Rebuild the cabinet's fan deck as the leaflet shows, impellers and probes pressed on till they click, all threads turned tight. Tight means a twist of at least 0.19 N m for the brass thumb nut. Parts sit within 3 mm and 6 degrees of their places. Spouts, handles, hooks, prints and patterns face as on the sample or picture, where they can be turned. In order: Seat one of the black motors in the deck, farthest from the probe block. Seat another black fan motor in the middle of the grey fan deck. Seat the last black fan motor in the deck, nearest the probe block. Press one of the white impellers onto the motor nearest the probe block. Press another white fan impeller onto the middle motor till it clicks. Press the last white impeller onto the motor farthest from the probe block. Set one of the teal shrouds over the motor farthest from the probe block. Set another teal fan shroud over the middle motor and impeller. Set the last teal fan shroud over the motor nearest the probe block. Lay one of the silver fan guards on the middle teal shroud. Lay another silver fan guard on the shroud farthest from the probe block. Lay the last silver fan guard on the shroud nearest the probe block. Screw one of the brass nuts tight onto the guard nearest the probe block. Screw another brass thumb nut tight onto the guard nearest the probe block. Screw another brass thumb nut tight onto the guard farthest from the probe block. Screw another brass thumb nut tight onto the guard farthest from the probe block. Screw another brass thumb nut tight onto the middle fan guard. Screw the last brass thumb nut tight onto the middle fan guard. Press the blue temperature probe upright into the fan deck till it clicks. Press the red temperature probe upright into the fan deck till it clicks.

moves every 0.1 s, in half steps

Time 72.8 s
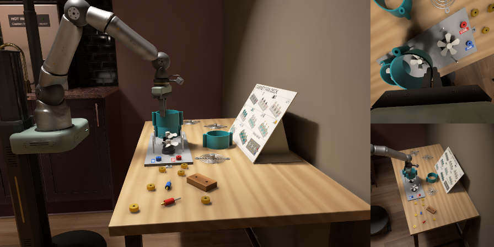C513 R474556527500600500468500405003e399449515

R498508499
R500502500
hold
hold
hold
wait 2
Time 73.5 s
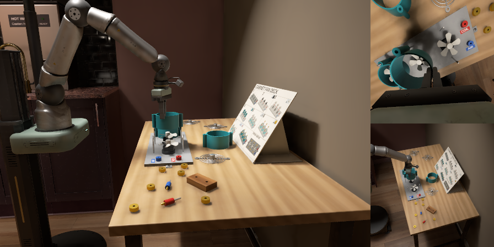C513 R474557527500600500468500405003e399449515

R503502499501496498500
R503506499
R500510500500498500500
R499510502
R500510500
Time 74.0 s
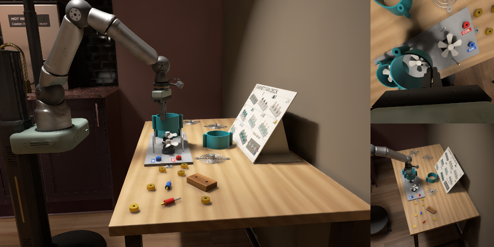C513 R474559527501600500470500405003e400450515

R500512500
R500512500
R500510500
R500510500
R499510502
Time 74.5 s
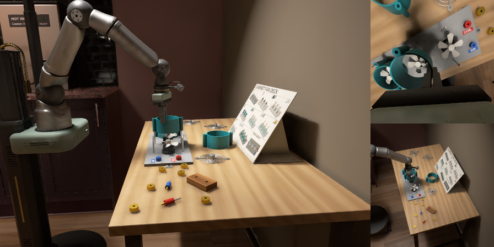C513 R474562527501600500470500405003e401451514

R499512502
R502500501500500500500
hold
hold
hold
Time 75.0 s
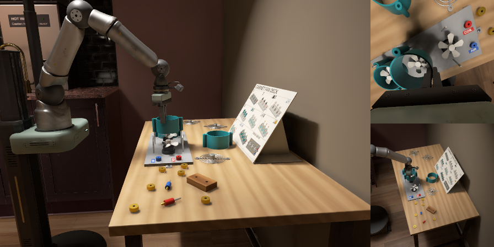C513 R474562527501600500470501405003e401451514

hold
hold
hold
R500498500499500502500
R499496502498500503500
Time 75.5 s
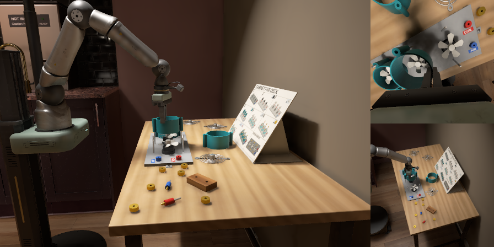C513 R474562527500600499470499405003e402451514

R499498502
R500504500
R500510500
R500510500
hold
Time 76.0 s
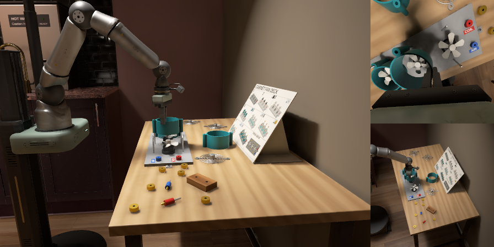C513 R474563527499600499470499405003e403452515

hold
R500516500
R500534500
R500544500
R500544500
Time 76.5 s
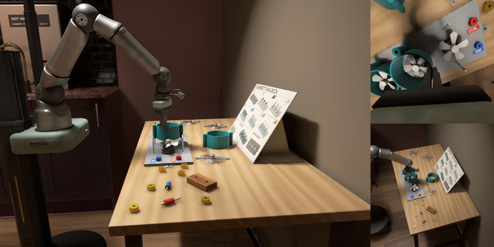C513 R474571527499600499470499405003e406454514

R499540502
R500532500
R500520500
R500510500
hold
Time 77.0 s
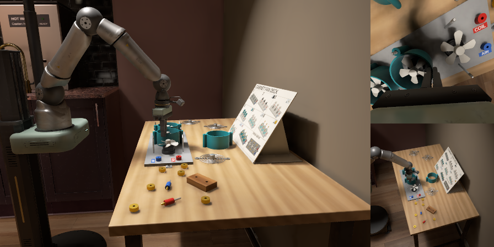C513 R474577527500600499470499405003e409457514

R500502500
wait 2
R500502500499500502511
hold
R500500500
hold
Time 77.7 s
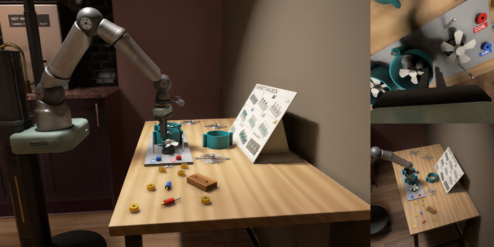C513 R474577527499600499470499405014e410457514

hold
hold
R503480499
R510458499500502500500
R540452497
R571460495502504501500
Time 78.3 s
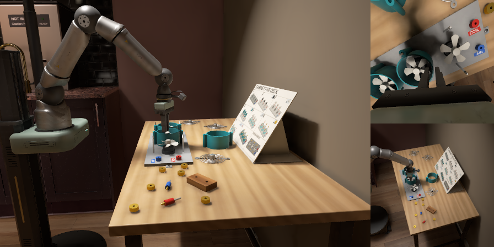C513 R478570527500600499469499405014e408456514

R589480494502506501500e545544493
R597498492500506500503e558558494
R600508492500506500500e563568502
R599510493500506500500e561574508
R599510493499506497500
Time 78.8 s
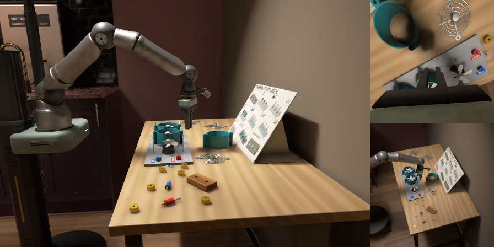C513 R504568525498600500464499407017e424473514

R600508492499506497500
R592510492
R584512494501504498500
R564514496501504498500
R544516497498504499500
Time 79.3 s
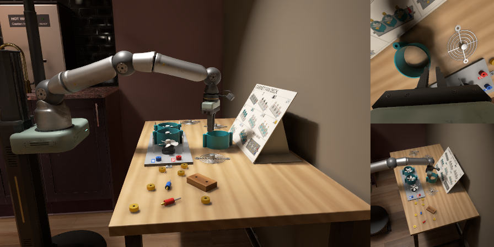C513 R528572524498600501460500408017e439500522

R524512496
hold
R503498499
hold
hold
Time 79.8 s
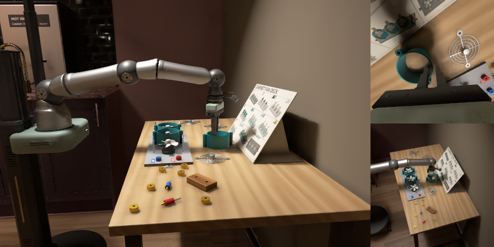C513 R531573523499600500459499409017e441507524

hold
R500514500501500498500
R500530500
R500532500
R499526502
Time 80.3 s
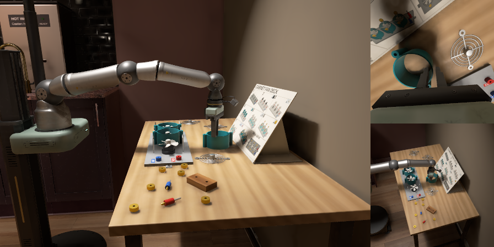C513 R531578523500600500459500409017e441507524

R499516502
R500508500499500497500
hold
hold
hold
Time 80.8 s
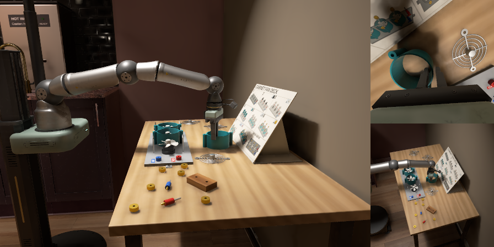C513 R531580524501600500459500409017e441506523

R501500498500500500483
hold
hold
hold
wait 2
R500474500
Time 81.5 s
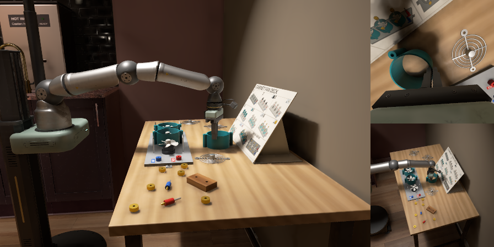C513 R531580523501600500459500409003e441507523

R497446501
R490418496
R479406489
R451418476502502501500
R425440465502504501500e437386446
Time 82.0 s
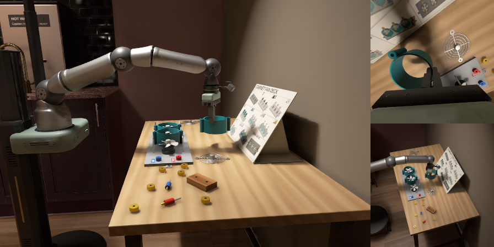C513 R525560521501600500458500409003e435490520

R409462457
R404474454500504500500
R401480454
R401480454501504503500
R401480454501506503500
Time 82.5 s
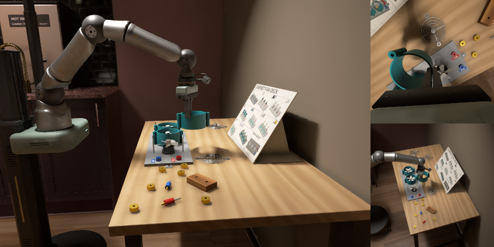C513 R499553508501600500455500411003e413463508

R401482454
R403494455502504501500e426450482
R409510457502504501500e437462484
R439526469e467482489
R472534487e494500491
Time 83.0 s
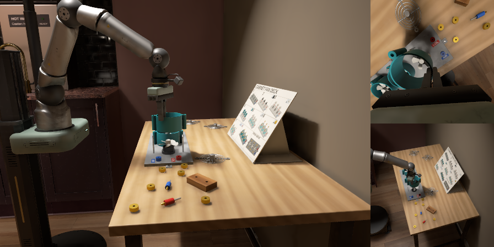C513 R475553497501600501452501412003e396451505

R493528496e506506494
R498512499e504504498
R500502500e501500498
hold
hold
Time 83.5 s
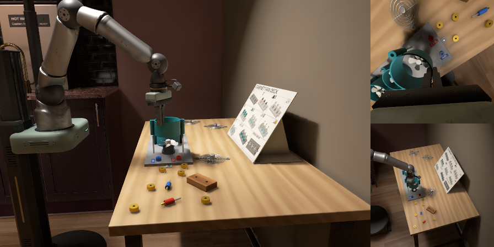C513 R474557496500600500452500412003e397452504

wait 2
R502500501
R502502501498500499500
R502506501
R502510501
R500512500
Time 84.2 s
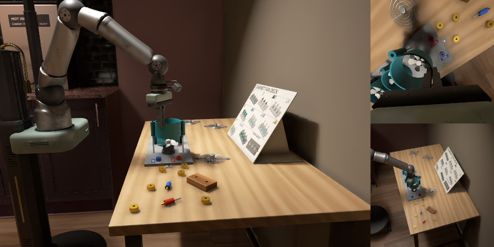C513 R475559496501600500452500412003e398452504

R500510500
R500510500
R500510500
R500512500
R499510502
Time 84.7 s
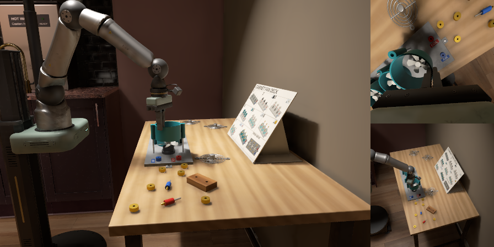C513 R474562496501600500452500412003e399453504

R500510500
R500500500
hold
hold
hold
hold
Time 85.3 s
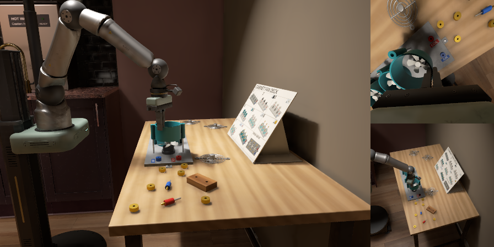C513 R474562496501600500452500412003e399453504

hold
R498498499
R498496499498498499500
hold
R499504502
R500510500
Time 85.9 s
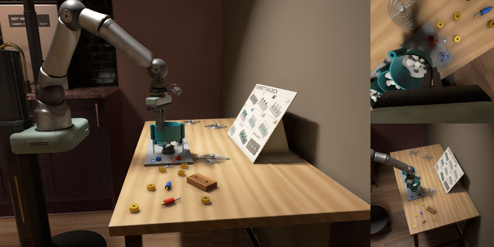C513 R474562496501600499453499412003e399453504

R500510500
R500506500
hold
hold
R500504500
R500516500
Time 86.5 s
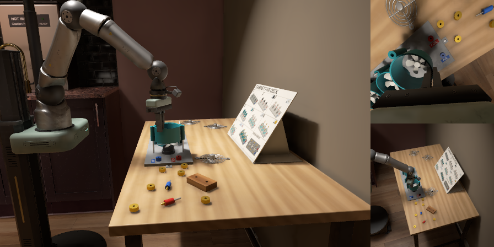C513 R474564496501600499453499412003e399453504

R500532500
R500542500
R500546500
R499540502
R500532500
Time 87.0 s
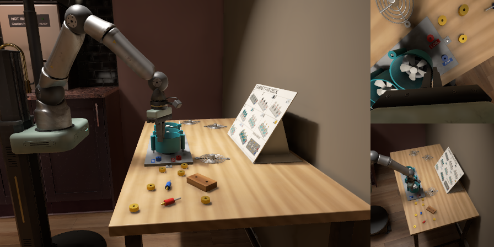C513 R474575496501600499453499412003e404458502

R500520500500500500500
R500510500
hold
hold
R500502500499500502511
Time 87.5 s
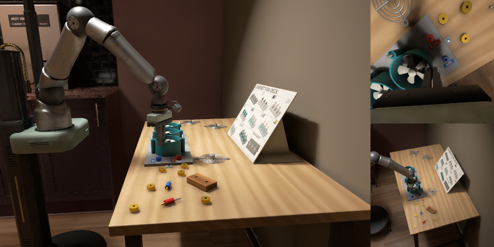C513 R474577496501600499453500412003e406459501

R500500500
hold
hold
hold
hold
R503480499
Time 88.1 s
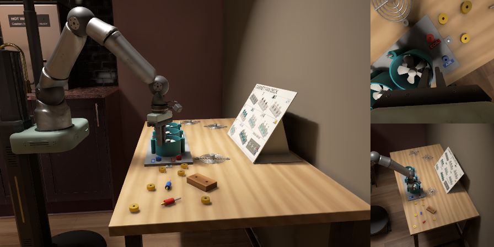C513 R474577496500600499453499412014e406459502

R512460500500498500500
R540456499500492500500
R570466497500484500520
R589488494500482500500e545550485
R596506494500480500500
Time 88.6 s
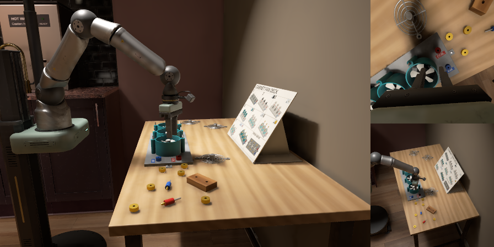C513 R488569496500600499461499408034e410463501

R598516495500480500500
R596516497500480500500
R598518495501480498500
R596524494501480498500
R586536495500482500500
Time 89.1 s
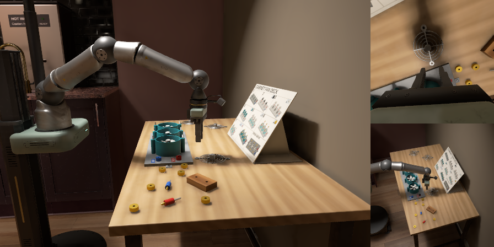C513 R514573494500600500480500402034e428488502

R573546496500486500500
R544546497499492497500
R518538497499496497500
R507518497
hold
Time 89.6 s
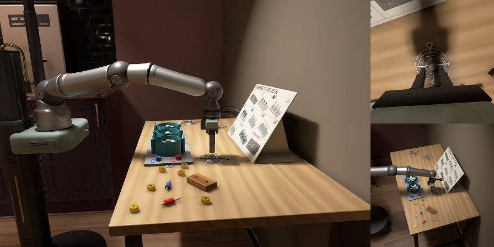C513 R525584494500600500488500401034e437508507

hold
hold
hold
R500514500
R500530500
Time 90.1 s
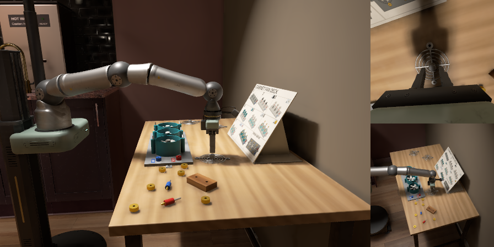C513 R525585494500600500487500401034e437508507

R500534500
R500524500
R499516502
R502508501
R502502501
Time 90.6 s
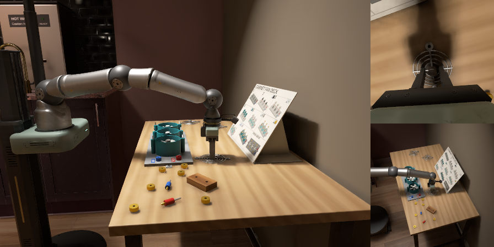C513 R525591494500600500487500401034e438511507

R500500500
R500500500500500500466
hold
hold
hold
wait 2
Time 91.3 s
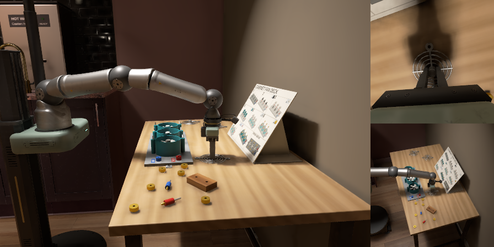C513 R525591494500600500487500401020e438511507

R500478500
R500452500
R498422499
R495408504
R480408521499498502500
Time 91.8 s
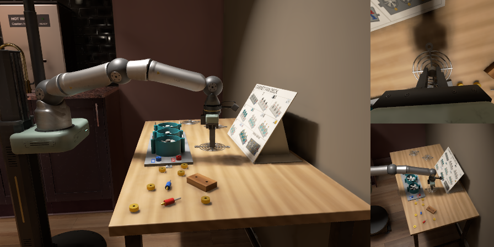C513 R525576494501600500487500401020e436503507

R462422538499496502500e463404491
R443448554500494500500
R432474563502492501500
R426490572502492501500
R426494572500492500500
